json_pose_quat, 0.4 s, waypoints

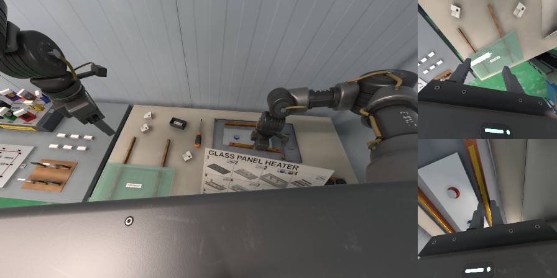R 412 -258 924, 0 0 -100, -97 23 0, 15. L 392 303 1197, 0 0 -100, -79 -62 0, 70. Base. Camera 117 -4 1550, 49 -3 -87, -6 -100 0
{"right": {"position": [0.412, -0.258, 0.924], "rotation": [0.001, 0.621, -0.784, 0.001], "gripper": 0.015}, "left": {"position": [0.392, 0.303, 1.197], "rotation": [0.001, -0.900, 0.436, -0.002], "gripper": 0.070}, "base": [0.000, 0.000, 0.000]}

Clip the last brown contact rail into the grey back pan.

{"right": {"position": [0.410, -0.235, 0.905], "rotation": [0.002, 0.653, -0.758, 0.000], "gripper": 0.000}}
